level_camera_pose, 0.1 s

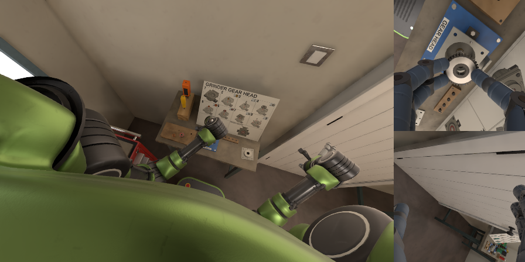R 544 676 171, 59 64 48, 50 -77 41, 126, tips 0 -75 146, 12 74 147, -12 74 147. L 73 802 341, 0 100 0, -17 0 98, 27, tips 0 23 145, 12 -21 147, -12 -21 147. Base. Head 20 66. Camera 918, 0 91 41, 100 0 0
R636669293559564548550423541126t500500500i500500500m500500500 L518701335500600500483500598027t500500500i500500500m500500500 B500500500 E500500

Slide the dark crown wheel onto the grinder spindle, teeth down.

L518702335500600500482500598012t500491497i500508497m500508497
